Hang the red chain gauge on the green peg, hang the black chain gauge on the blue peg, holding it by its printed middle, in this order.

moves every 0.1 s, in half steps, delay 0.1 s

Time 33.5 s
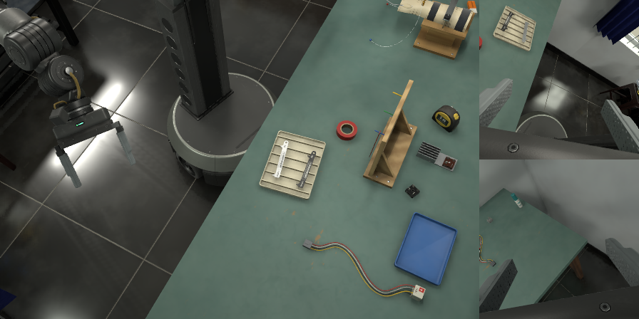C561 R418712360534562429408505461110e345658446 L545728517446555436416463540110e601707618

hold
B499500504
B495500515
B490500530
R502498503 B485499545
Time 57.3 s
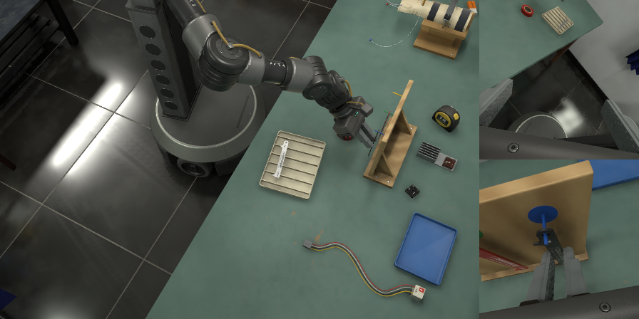C561 R576778414560573468453500412013e479698422 L531728580485555418407463492110e530707695

R502500499
hold
hold
R500500500500500500517
hold
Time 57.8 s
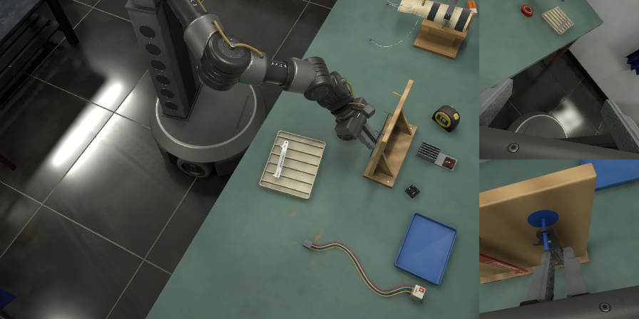C561 R576779414560573468453500412013e479698422 L531728580485555418407463492110e530707695

hold
hold
R492496503
R480492510
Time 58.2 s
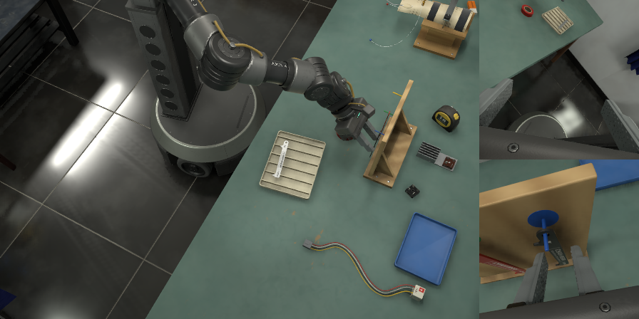C561 R577779414560573468453500412030e479698422 L531728580485555418407463492110e530707695

R464484519
R451480528
R445468530
R447456529499500496500
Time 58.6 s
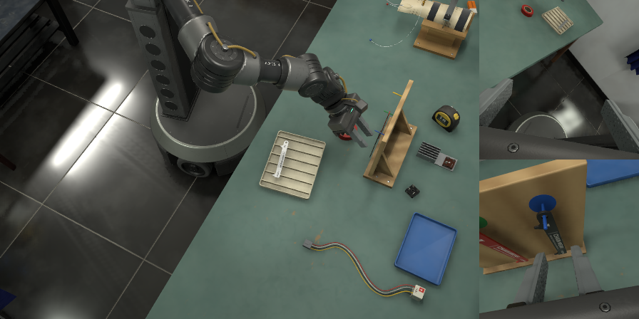C561 R571776417560573468453500412030e474697419 L531728580485555418407463493110e530707695

R456436525497500492500
R463414520495498489500
R473398515492498486500
R478398511492498486500e461458484
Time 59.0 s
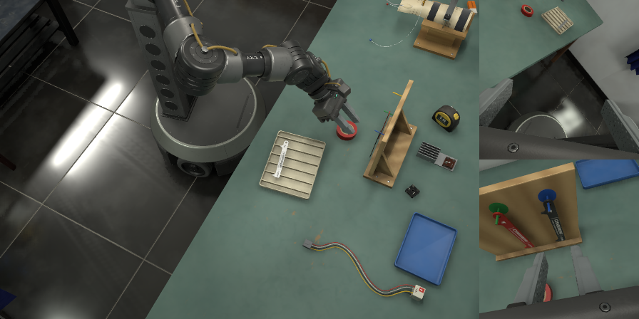C561 R562765422564570467453501412030e465692414 L531728580485555418407463493110e530707695

R484414509493500488500
R488438507494500492500
R494464505496500495500
R498482501
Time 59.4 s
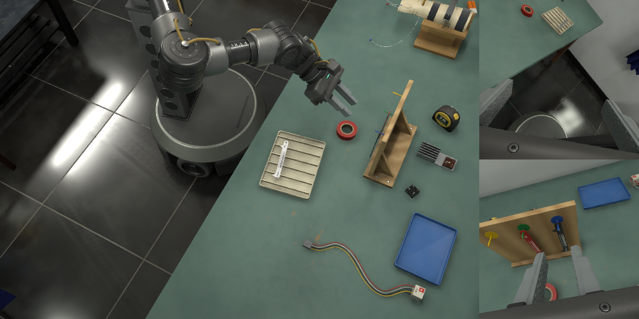C561 R558748424569562464454500411030e459685412 L531728580485555418407463493110e530707695

hold
hold
hold
hold
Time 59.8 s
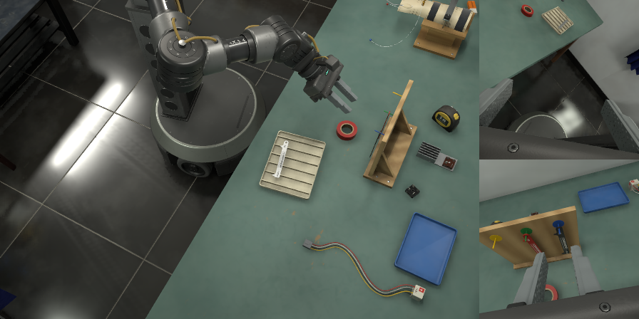C561 R557746424570562464454500411030e458685411 L531728580485555418407463492110e530707695

hold
hold
hold
hold
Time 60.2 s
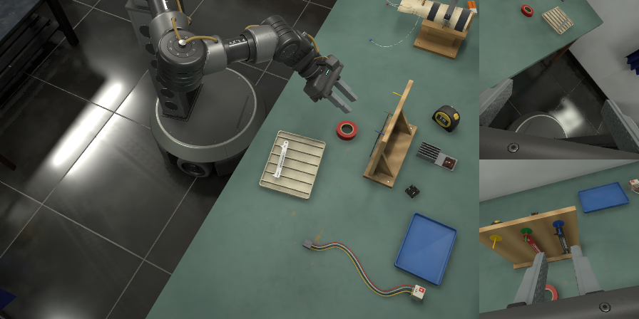C561 R558746424570562464454500411030e458685411 L531728580485555418407463492110e530707695

hold
hold
hold
hold
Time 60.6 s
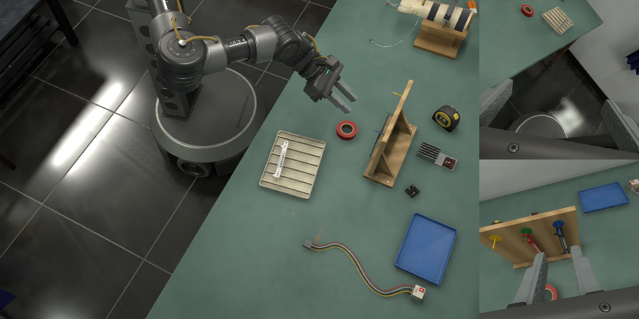C561 R558746424570562464454500411030e458685411 L531728580485555418407463492110e530707695

done
